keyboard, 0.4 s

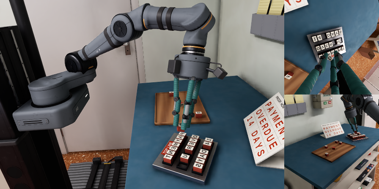R 91 326 515, -20 94 -27, 1 -27 -96, 26. Base. Camera 424, -4 39 92, 100 9 0

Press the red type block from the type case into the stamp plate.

> a1 f15 s49 k10 e22 l7 x26
